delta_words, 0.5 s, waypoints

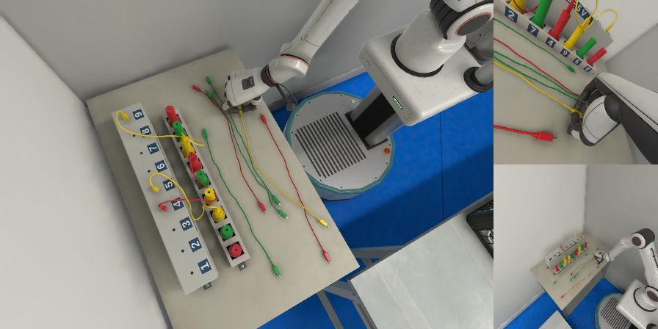R 39 893 494, -4 99 10, -98 -2 -18, 0, tips 25 52 154, 26 80 156, 9 61 92, -14 58 83, -31 58 74. Base. Camera 891, 7 95 31, 100 -7 0

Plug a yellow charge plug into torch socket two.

R left 3 up 27 near 15 tipnear 8 cw 9 tipleft 5t503522489i505479488m500503497r499502496l500501498
